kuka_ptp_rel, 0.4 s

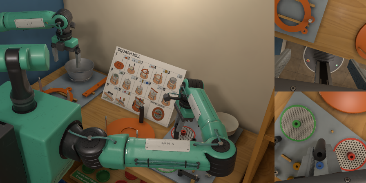R joints 109 75 -106 109 -74 91 -95, 485 -416 150, -12 16 -98, 79 62 1, 21. L joints 120 38 -92 110 -63 97 -107, 482 136 328, 0 0 -100, 0 -100 0, 110. Torso joints 620. Base. Camera -575 -683 1108, 74 33 -58, 42 -91 3

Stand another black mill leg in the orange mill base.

R: PTP_REL {A1 2.99, A2 -4.26, A3 3.41, A4 6.21, A5 4.04, A6 4.86, A7 -4.04}
R: GRIP(0.0)
